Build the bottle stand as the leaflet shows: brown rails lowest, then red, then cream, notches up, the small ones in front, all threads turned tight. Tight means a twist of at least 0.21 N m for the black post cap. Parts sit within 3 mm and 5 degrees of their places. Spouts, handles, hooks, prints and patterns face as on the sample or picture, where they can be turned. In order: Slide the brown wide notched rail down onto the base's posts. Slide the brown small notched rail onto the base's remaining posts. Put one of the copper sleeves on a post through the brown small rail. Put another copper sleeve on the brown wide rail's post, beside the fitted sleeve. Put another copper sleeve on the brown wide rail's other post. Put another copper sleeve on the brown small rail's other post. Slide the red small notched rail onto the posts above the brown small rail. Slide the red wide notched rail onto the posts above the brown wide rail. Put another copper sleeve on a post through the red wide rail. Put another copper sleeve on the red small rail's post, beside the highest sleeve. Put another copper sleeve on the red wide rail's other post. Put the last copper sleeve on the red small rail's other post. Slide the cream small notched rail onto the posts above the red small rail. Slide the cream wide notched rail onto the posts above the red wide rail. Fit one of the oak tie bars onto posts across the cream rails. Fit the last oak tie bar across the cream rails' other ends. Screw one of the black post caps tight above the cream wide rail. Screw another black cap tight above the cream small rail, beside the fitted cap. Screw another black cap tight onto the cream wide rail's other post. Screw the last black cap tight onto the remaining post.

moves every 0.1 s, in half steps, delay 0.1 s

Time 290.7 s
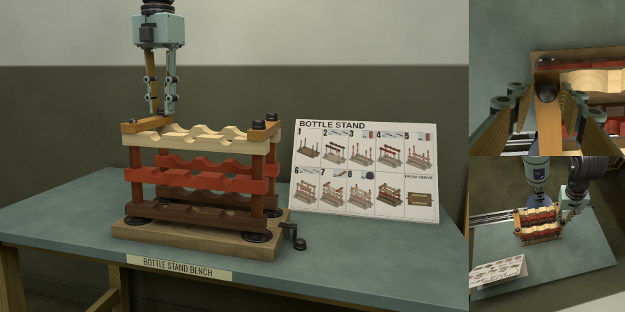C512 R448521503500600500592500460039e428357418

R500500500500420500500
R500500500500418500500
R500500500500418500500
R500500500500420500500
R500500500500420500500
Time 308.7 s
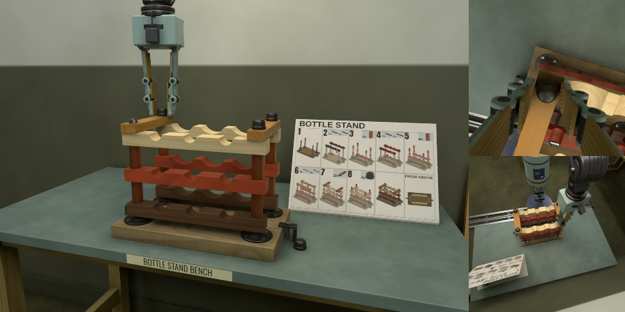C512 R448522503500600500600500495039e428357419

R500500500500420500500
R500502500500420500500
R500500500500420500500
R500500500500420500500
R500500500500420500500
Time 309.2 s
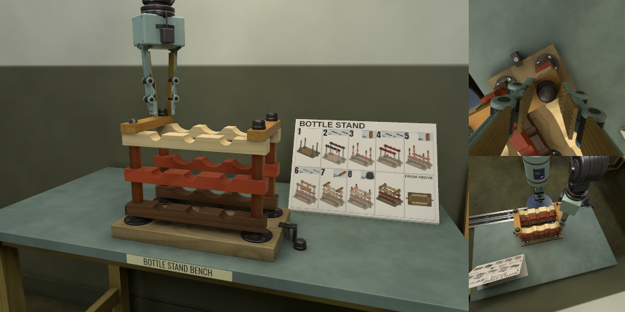C512 R448522503500600500575500566039e428357419

R500500500500418500500
R500500500500418500500
R500500500500420500500
R500500500500420500500
R500500500500420500500
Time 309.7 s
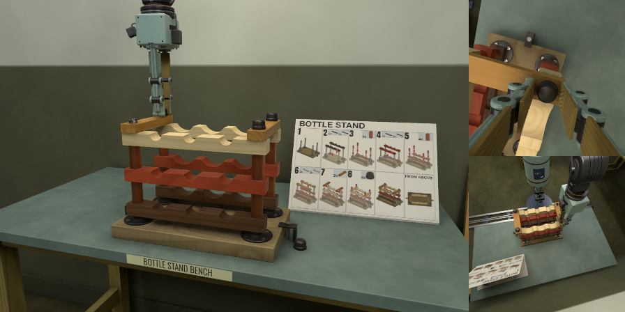C512 R448522503500600500507500600039e428357419

R500500500500420500500
R500500500500420500500
R500500500500420500500
R500500500500420500500
R500500500500420500500
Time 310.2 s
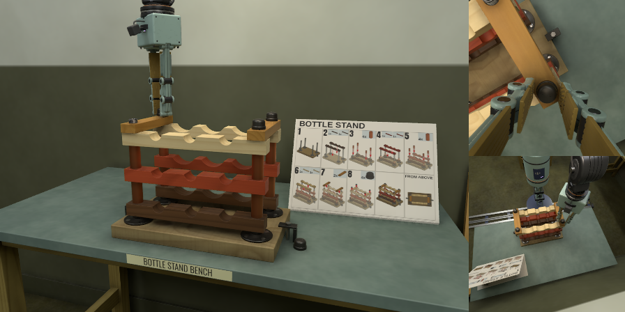C512 R448522503500600500435500576039e428357419

R500500500498428501481
R500500500498458501500
hold
R500498500500506500500
R500500500502520499500
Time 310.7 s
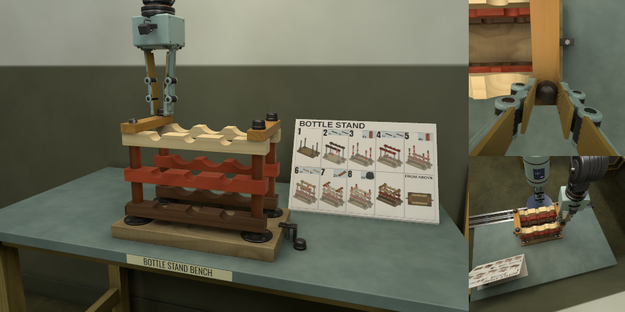C512 R448522503500600499410500544031e428357419

R500500500500546500500
R500500500500570500500
R500500500500580500500
R500500500502582499500
R500500500500582500500
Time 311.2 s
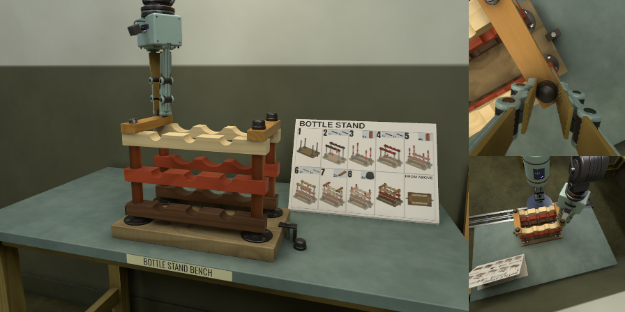C512 R448522503500600500447500585030e428357419

R500500500500582500500
R500498500500582500500
R500498500500582500500
R500498500501580502500
R500498500501582502500
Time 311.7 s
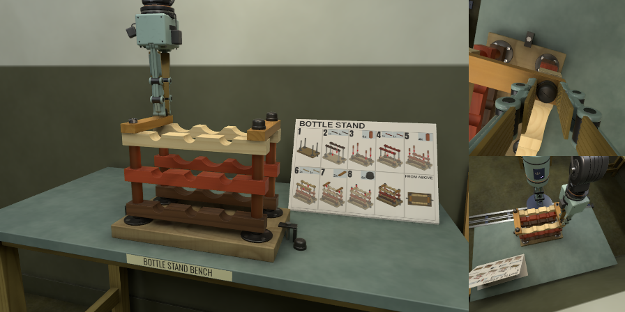C512 R448522503500600500522500597030e428357419

R500498500500582500500
R500498500499582498500
R500498500500582500500
R500498500501582502500
R500498500501582502500
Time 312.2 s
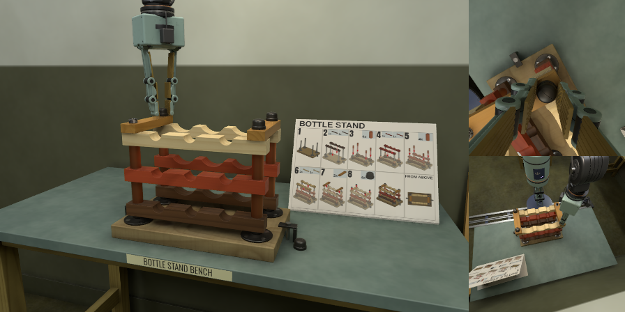C512 R448522503500600500589500546030e428357419

R500498500500580500500
R500498500497580500500
R500498500498582501500
R499498498500582500500
R499498498502582499500
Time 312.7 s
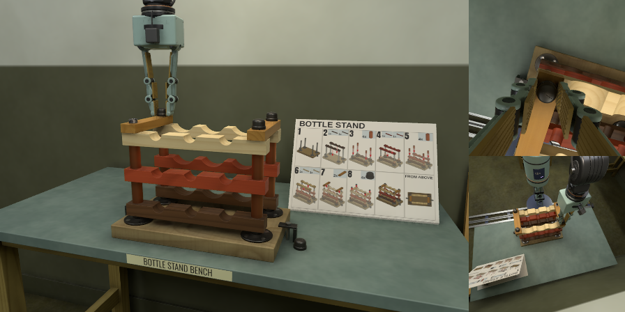C512 R448522503500600499598500478030e428357419

R499498498500582500500
R500498500498582501500
R500498500500582500500
R499498498500582500500
R499498498500580500500
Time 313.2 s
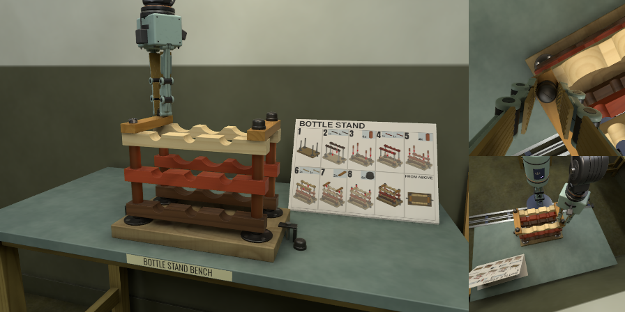C512 R448522503501600500547500412030e428357419

R500498500501580502500
R500498500501582502500
R500498500500582500500
R500498500500582500500
R500498500500582500500
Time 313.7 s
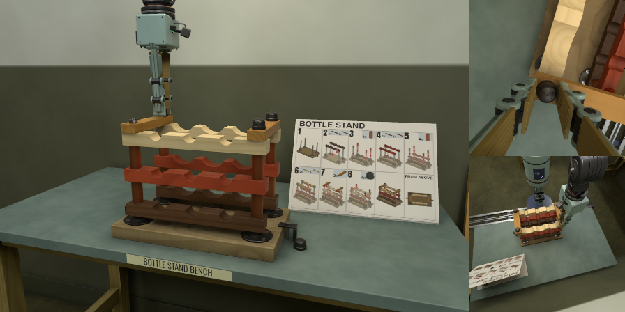C512 R448522503500600500471500404030e428357419

R500498500500580500500
R500498500500576500500
R500498500500568500500
R500498500500556500500
R500498500500542500500
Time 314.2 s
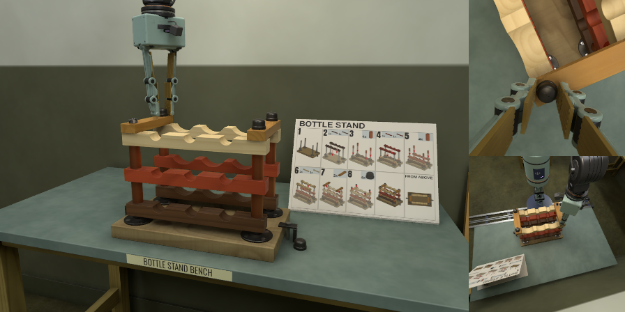C512 R448522503500600500421500438032e428357419

R500500500500530500500
hold
R500500500500504500500
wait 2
R500500500500500500515
hold
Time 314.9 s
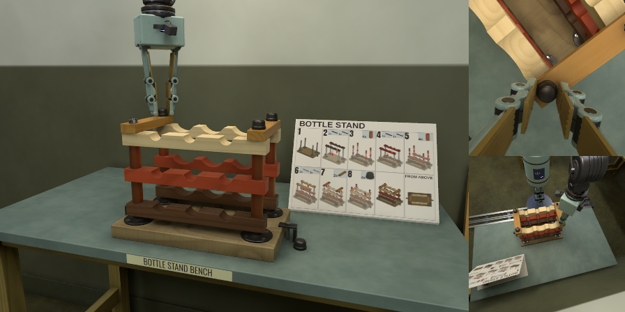C512 R448522503500600499412500453031e428357419

hold
hold
hold
hold
R500496500
R500484500
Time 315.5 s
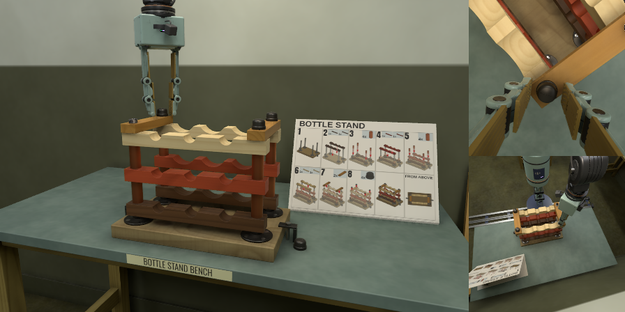C512 R448522503500600499412500453046e428357419

R502468499
R506452495500494500500
R515446490500488500500
R527454483500478500500
R536468478500468500500
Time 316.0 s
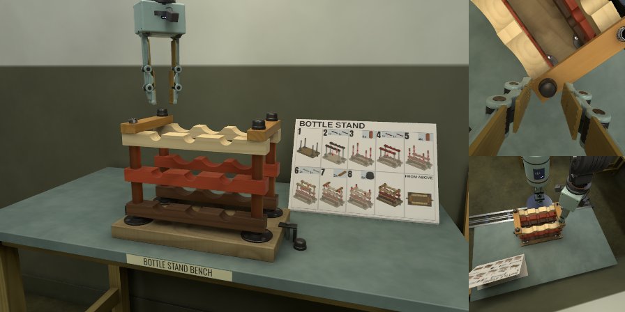C512 R451511502500600500415500447046e429351412

R542482476498464501500
R544486474498462501500
R544488474499462498500
R544490474499462498500
R544496474499464498500
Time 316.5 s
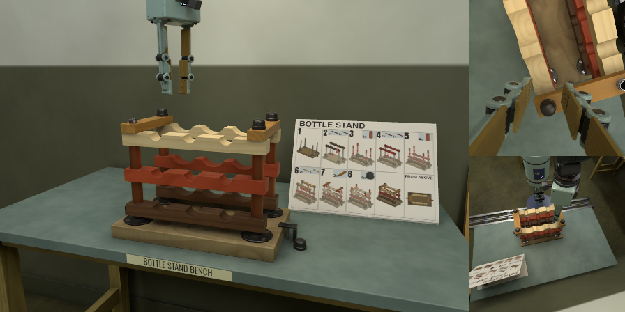C512 R461506496500600500436500423046e433348407

R545498473499464498500
R542496473499462498500
R542496476500462500500
R544498474500464500500
R545498473499464498500
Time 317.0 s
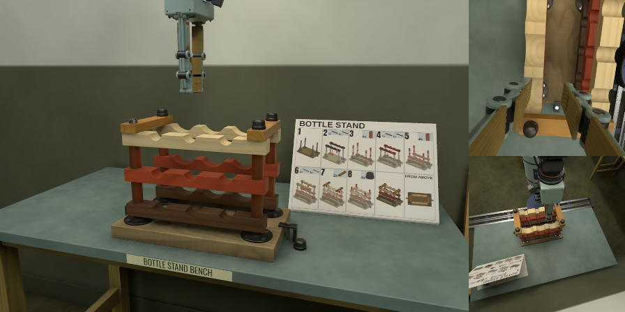C512 R474505488499600501470500404046e441346402

R545498473499462498500
R545500473499462498500
R545498470499462498500
R548498470499464498500
R550498469499464498500
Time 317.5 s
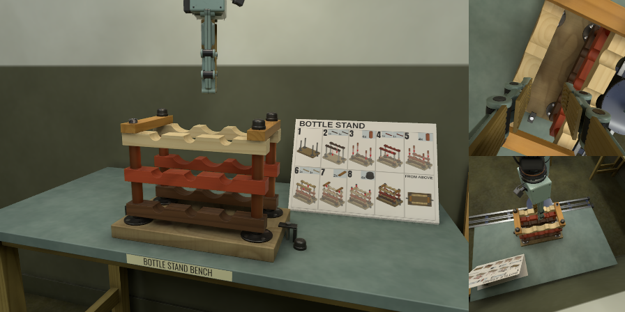C512 R485505481499600500503500400046e446345398

R554500468499462498500
R557498466499462498500
R565498462499464498500
R572496456499466498500
R583496450499470498490
